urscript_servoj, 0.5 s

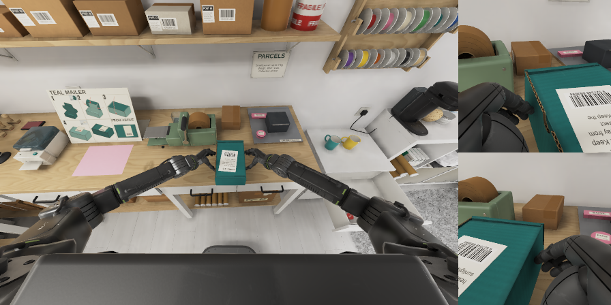R joints 30 41 -62 93 33 -24 73, 520 -84 967, 3 67 -74, 100 -4 0, 76, tips 11 -3 104, 18 87 105, 3 86 105, -10 86 102, -23 84 88. L joints 33 41 -67 94 24 -25 85, 518 69 966, 4 -66 -75, -100 -6 0, 77, tips 7 5 104, 15 -85 105, 3 -85 105, -11 -86 102, -23 -85 87. Torso joints 925. Base. Head 0 54. Camera 128 -1 1585, 58 0 -82, 0 -100 0
servoj([0.5226, 0.7160, -1.0776, 1.6304, 0.5754, -0.4205, 1.2664]) # right
rq_move(14) # right
set_thumb([0.011, -0.003, 0.104]) # right
set_index([0.018, 0.087, 0.105]) # right
set_middle([0.003, 0.086, 0.105]) # right
set_ring([-0.010, 0.086, 0.102]) # right
set_little([-0.023, 0.084, 0.088]) # right
servoj([0.5732, 0.7070, -1.1662, 1.6422, 0.4157, -0.4377, 1.4823]) # left
rq_move(12) # left
set_thumb([0.007, 0.005, 0.104]) # left
set_index([0.015, -0.085, 0.105]) # left
set_middle([0.003, -0.085, 0.105]) # left
set_ring([-0.011, -0.086, 0.102]) # left
set_little([-0.023, -0.085, 0.087]) # left
set_torso([0.925])
set_base([0.000, 0.000, 0.0000])
set_head([0.0016, 0.9499])

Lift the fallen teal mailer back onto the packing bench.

servoj([0.5178, 0.7131, -1.0743, 1.6406, 0.5678, -0.4254, 1.2703]) # right
rq_move(19) # right
set_thumb([0.017, -0.003, 0.104]) # right
set_index([0.020, 0.081, 0.107]) # right
set_little([-0.023, 0.085, 0.087]) # right
servoj([0.5668, 0.7069, -1.1622, 1.6511, 0.4081, -0.4364, 1.4851]) # left
rq_move(9) # left
set_thumb([0.013, 0.005, 0.104]) # left
set_index([0.018, -0.084, 0.106]) # left
set_little([-0.023, -0.084, 0.088]) # left
set_base([0.081, -0.069, 0.0373])
